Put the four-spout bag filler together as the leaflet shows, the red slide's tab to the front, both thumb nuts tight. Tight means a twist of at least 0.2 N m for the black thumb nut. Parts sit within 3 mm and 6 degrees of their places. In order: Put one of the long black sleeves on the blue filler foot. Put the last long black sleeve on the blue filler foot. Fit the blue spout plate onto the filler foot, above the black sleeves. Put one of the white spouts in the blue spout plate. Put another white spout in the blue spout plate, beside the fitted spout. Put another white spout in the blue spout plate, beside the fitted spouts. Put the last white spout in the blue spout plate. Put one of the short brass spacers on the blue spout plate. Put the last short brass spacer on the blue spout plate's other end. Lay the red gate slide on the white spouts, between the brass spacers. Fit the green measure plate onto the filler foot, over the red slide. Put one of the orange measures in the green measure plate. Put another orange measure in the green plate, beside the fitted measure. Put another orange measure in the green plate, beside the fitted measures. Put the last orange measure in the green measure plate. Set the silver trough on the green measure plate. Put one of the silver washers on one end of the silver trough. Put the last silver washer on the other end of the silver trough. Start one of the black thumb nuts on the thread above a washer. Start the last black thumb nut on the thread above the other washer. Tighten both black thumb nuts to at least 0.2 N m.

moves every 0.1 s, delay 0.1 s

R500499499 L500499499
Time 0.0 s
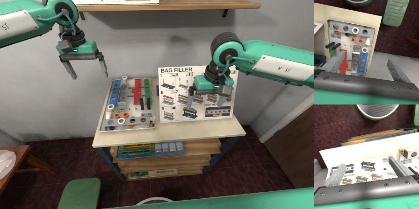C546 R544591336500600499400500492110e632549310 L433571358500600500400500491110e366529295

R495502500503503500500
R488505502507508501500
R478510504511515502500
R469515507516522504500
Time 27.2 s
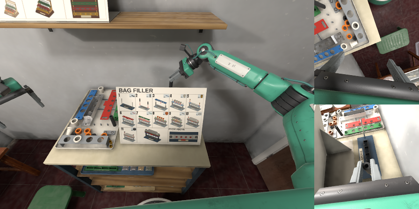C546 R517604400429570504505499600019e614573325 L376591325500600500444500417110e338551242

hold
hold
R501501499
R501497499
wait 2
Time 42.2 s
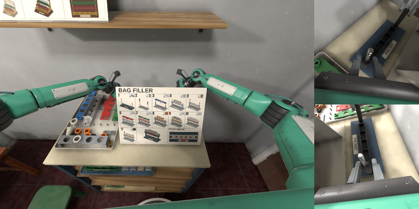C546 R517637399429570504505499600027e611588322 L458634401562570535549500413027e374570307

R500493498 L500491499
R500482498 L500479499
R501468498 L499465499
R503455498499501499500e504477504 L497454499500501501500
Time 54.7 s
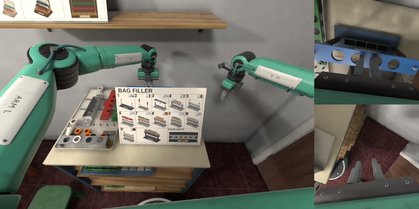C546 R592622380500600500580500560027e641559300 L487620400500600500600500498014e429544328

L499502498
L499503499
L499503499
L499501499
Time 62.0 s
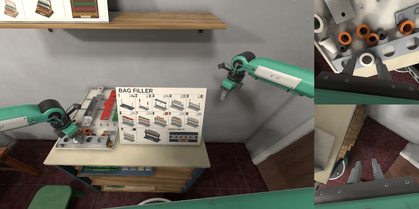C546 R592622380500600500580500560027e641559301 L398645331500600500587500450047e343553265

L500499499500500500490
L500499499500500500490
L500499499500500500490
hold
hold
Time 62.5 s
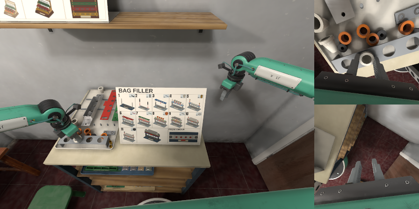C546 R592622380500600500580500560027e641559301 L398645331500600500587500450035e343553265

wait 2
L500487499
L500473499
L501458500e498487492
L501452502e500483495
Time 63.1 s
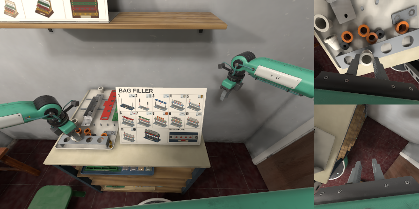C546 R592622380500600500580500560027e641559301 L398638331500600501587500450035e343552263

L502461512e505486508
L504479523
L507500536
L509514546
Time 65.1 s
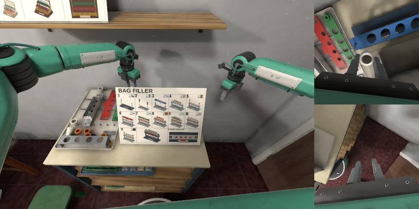C546 R592622380500600500580500560027e641559300 L465614393500600500586500449035e403542323

L556505507e554508513
L556505507
L555505507
L551504507501501500500
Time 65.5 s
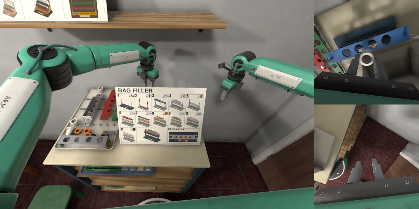C546 R592622380500600500580500560027e641559300 L489616397500600500586500449035e424545328

L538504505
L523504502
L509502501
hold
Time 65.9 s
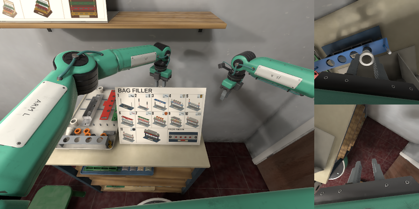C546 R591622380500600500580500560027e640559300 L503618399500600500586500448035e442549329

hold
hold
hold
L499499498
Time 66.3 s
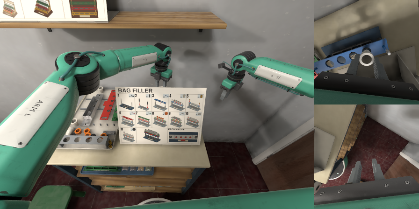C546 R591622380500600500580500560027e641559301 L504618400500600501586500448035e443550329

L499504498
L498512497
L498518497
L498520497
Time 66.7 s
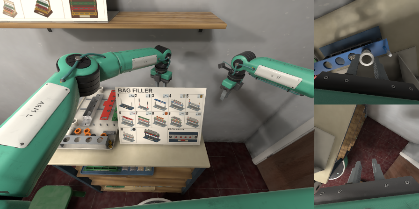C546 R591622380500600500580500560027e641559301 L504622399500600500586500448035e443551329

L499518498
L499514498
L499507498
L499503498
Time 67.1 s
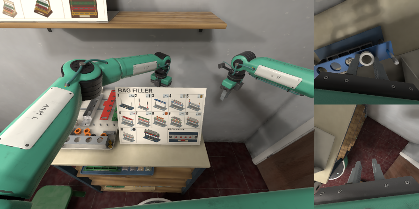C546 R591622380500600500580500560027e641559300 L504629399500600500586500449035e443556330

hold
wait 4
L498499498
hold
hold
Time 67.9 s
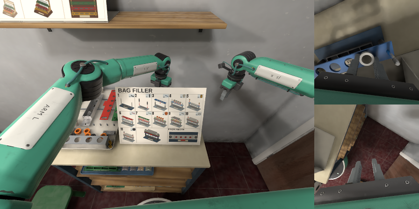C546 R591622380500600500580500560027e641559301 L503630399500600500586500448035e443556330

hold
L499499499500500500510
hold
L499499498
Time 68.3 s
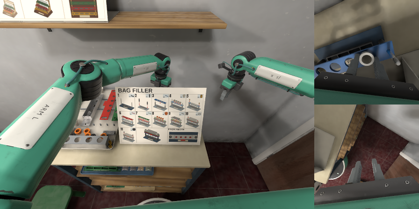C546 R591622380500600500580500560027e641559301 L503630399500600500586500449045e443556330

hold
L497493498
L494484499
L483478499
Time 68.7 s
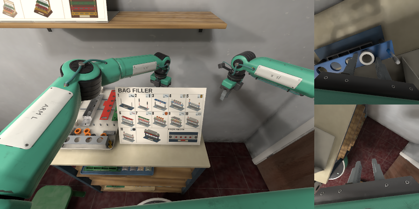C546 R591622380500600500580500560027e641559300 L503628399500600500586500448045e442556330

L468479498
L454482498500500499503
L448484497
L447484495
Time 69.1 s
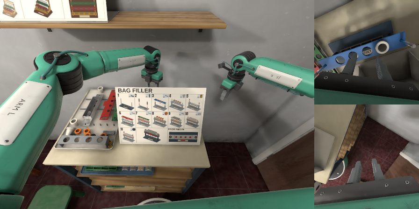C546 R591622380500600500580500560027e641559301 L488620399500600501586500448048e430549329

L448483494e461486493
L449485493499499501500
L452488492
L454495491
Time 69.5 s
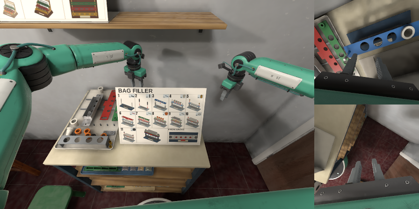C546 R592622380500600500580500560027e641559301 L467614396500600500586500449048e411543326

L455501491
L454508489
L451513486
L450516484
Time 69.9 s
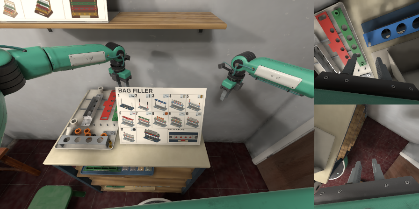C546 R592622380500600500580500560027e641559300 L448616392500600500586500449048e395542320

L449516483
L450516482e467504479
L451516480
L452515479
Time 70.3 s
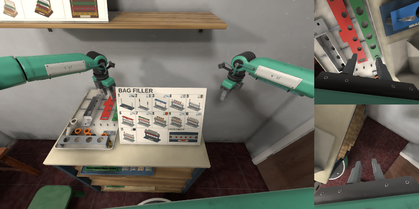C546 R592622380500600500580500560027e641559301 L427623385500600500586500449048e380544311

L452516477
L452516476
L453516475500499500500
L454516474
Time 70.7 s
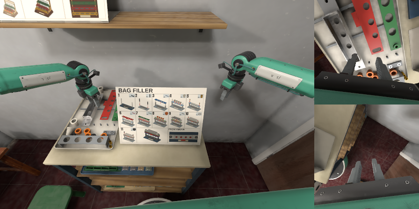C546 R592622380500600500580500560027e641559301 L407630376500600500586500449048e366547300

L455516472e476506472
L456515472
L458514472
L466514475
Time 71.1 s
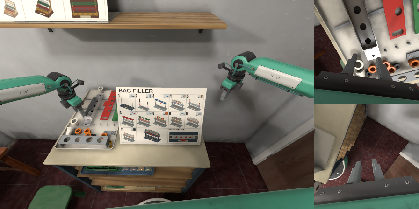C546 R592622380500600500580500560027e641559301 L389637365500600500587500450048e354550286

L476512482
L487507491
L496502497
hold
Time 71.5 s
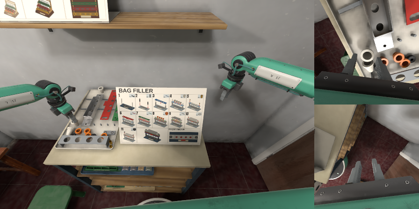C546 R592622380500600500580500560027e641559301 L380642359500600500586500450048e349553278

hold
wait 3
L501499499
hold
hold
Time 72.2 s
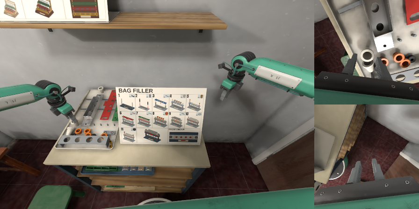C546 R592622380500600500580500560027e641559301 L380642359500600500587500450048e349553278

hold
L501504500
L501510500
L501511500
L500508499
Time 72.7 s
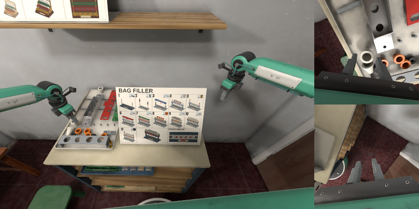C546 R592622380500600500580500560027e641559301 L380644359500600500586500450048e349554279

L500503499
hold
hold
L500499499500500500460
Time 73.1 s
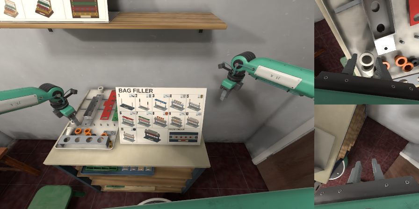C546 R592622380500600500580500560027e641559301 L380646359500600500587500450048e350555279

L500499499500500500460
L500499499500500500460
L500499499500500500490
L501499499500500500490
L501499499501500500490
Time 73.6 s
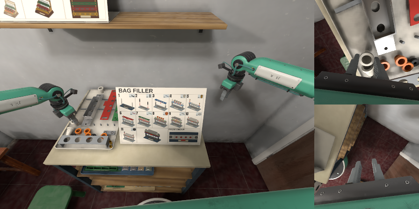C546 R592622380500600500580500560027e641559301 L380646359500600500587500450037e350555279

hold
hold
hold
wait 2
L500488501
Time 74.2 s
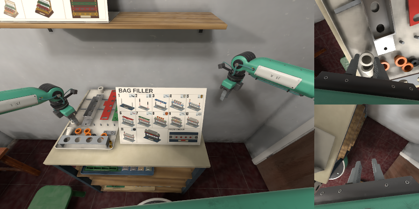C546 R592622380500600500580500560027e641559301 L380646359500600501587500450037e349555279

L502476505
L508470517500501500500e510489516
L514472531e519490530
L523477541499502500500e527492539
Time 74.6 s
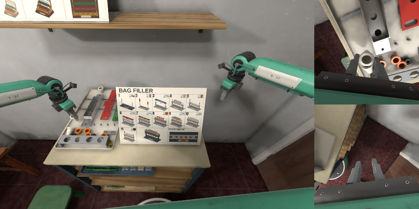C546 R592621380500600500580500560027e642559301 L383637365500600501586500449037e351552281

L530483544500503500500
L534485543501504500500
L537485539501503500500
L543485531501503500500
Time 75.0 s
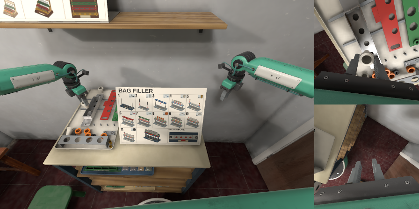C546 R592622380500600500580500560027e641559301 L395630383500600500584500446037e362549296

L548485524501504500500
L552484516500504500500
L553484510500503500500e533492524
L555485504500504500500
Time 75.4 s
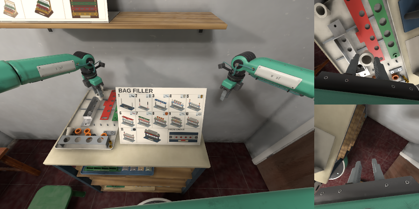C546 R592622380500600500580500560027e641559301 L415624393500600500581500441037e376548309

L555485500501504500500
L555486496500503500500
L554485495500503500500
L554485494500504499500
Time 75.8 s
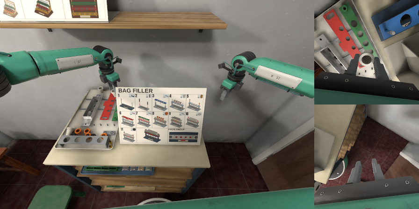C546 R592622380500600500580500560027e641559301 L439618393500600500578500437037e387544316

L554486494500504499500
L554492495500503500500e536495514
L553499498500503500500
L553504503501503500500
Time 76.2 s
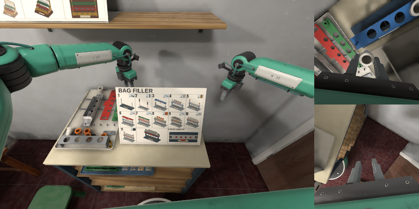C546 R592622380500600500580500560027e641559301 L462614391500600500575500433037e400541321

L553506507501504499500
L551507512500504499500
L547506516500503500500
L535506514501502500500
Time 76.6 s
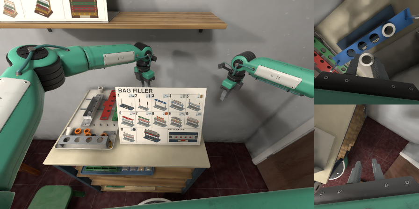C546 R592622380500600500580500560027e641559301 L484617396500600499571499430037e419545327

L521505509501502500500
L507502504
hold
hold
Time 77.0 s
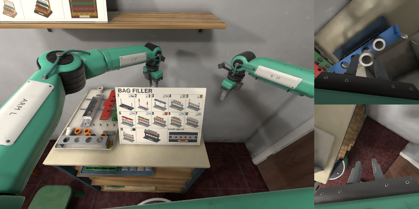C546 R591622380500600500580500560027e641559300 L492618400500600500569500428037e432549329

hold
hold
hold
hold
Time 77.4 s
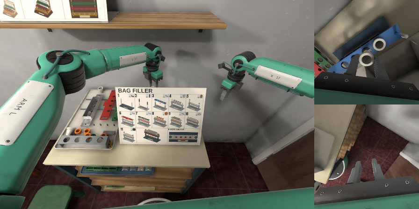C546 R592622380500600500580500560027e641559301 L492618400500600500569500428037e432549329

L498499498
hold
hold
hold
L499508498
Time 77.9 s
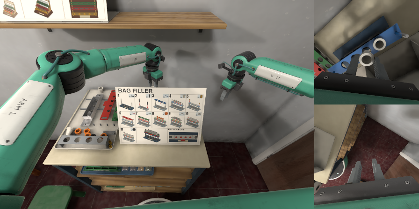C546 R592622380500600500580500560027e641559301 L492618400500600500569500428037e432549329

L499517498
L498521498
L499519499
L499515498
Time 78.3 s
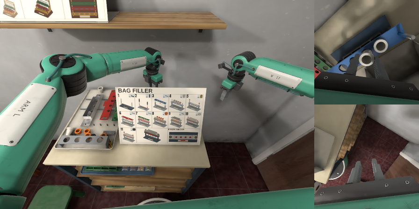C546 R592622380500600500580500560027e641559301 L492624399500600500570500428037e432552330

L499511498
L499505498
hold
hold
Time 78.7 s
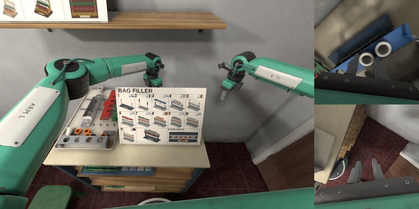C546 R592622380500600500580500560027e641559300 L492630399500600500570500428037e432555330

L499499499
L499499499500500500510
L499499499500500500508
hold
L499499498
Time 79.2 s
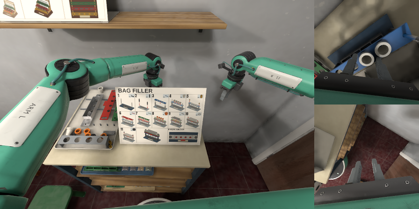C546 R592622380500600500580500560027e641559301 L492630400500600500570500428046e433555330

L499498498
L497490499
L493483501501499500500
L482485505504496500500
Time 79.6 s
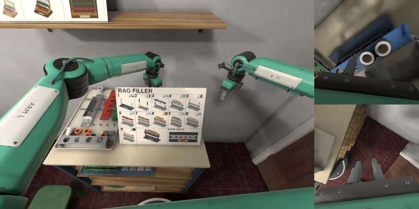C546 R592622380500600500580500560027e641559300 L491628400500600500570500428045e432554330

L469493510506493499503
L456498514507490499500
L448500517509488499500e467494495
L447500518509488499500
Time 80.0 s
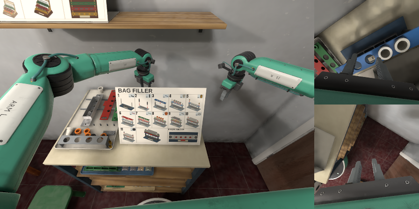C546 R591622380500600500580500560027e641559301 L477625405500600509577506437048e422551329

L447501518509488498500
L447502518510488497500
L447504518510488497500
L447506518509488497500
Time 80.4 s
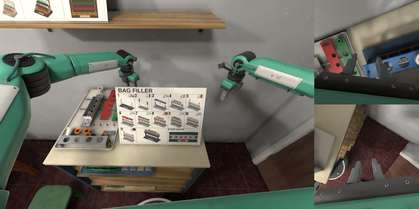C546 R592622380500600500580500560027e641559300 L455626413500597523588511453048e407549325

L448508517509489497500
L448510517510489497500
L448511517510489496500
L448511517509489495500
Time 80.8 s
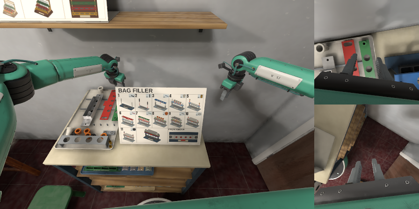C546 R592622380500600500580500560027e641559300 L434630421500593536595512470048e395552321

L448510517509489495500
L449511517510489495500e488517495
L449511517510489494500e491516496
L451510516509490494500e493520495
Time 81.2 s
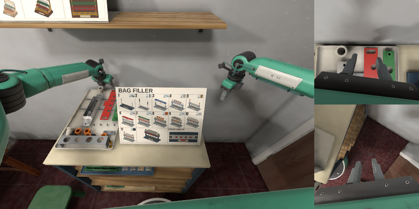C546 R592622380500600500580500560027e641559300 L412635429500588548599507487048e387558317

L455509515508491495500e497523497
L466509510506493496500e501518499
L480507505504496498500e503513500
L492503502
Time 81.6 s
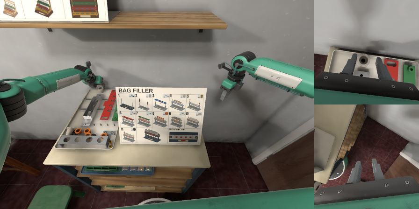C546 R592622380500600500580500560027e641559300 L395639435500583556600500499048e385565315

L498500499501500500500
hold
hold
hold
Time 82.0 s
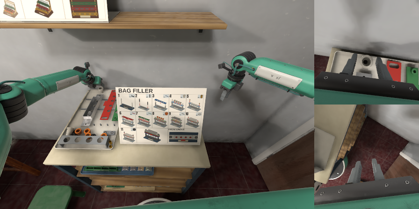C546 R592622380500600500580500560027e641559300 L394640435500582557600500500048e384566315

L500499499
L500502499
L501507499
L502510499500500499500
L501509499
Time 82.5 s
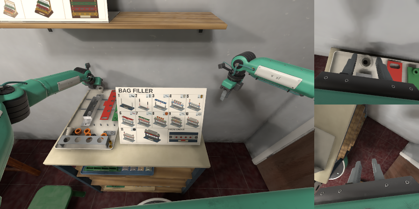C546 R592622380500600500580500560027e641559301 L394642435500582557600500499048e385568315

L500506498
hold
hold
hold
L499498499501500500460
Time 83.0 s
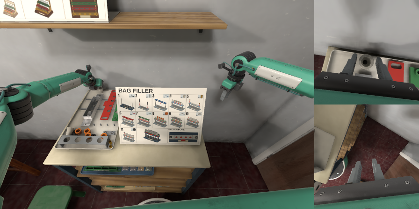C546 R592622380500600500580500560027e641559300 L395645435501582557600499500048e386570315

L499498499501500500460
L500499498500500500460
L500499498500500500490
L500499498500500500490
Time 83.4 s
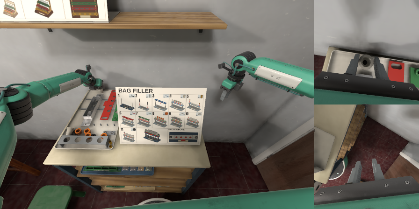C546 R592622380500600500580500560027e641559300 L394645436501582558600499500037e386570315

L500499498500500500490
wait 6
L501499498
hold
hold
hold
L503487497500501500500
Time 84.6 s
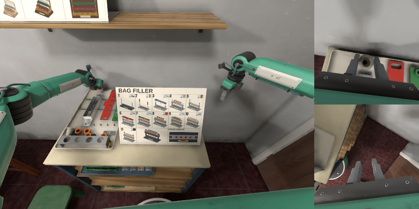C546 R592622380500600500580500560027e641559301 L395645435501582558600500500037e386570315

L508475495499503501500
L520469490496510502500
L535473484493518503500
L546475480493523503500
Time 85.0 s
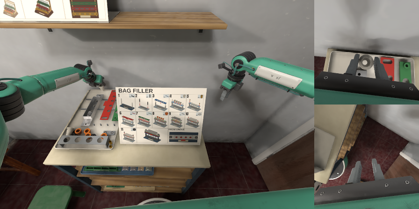C546 R592622380500600500580500560027e641559301 L401636433504584554599502489037e384564315

L552476478493526503500
L553477477493527502500
L554477477494528501500
L554478477495529500500
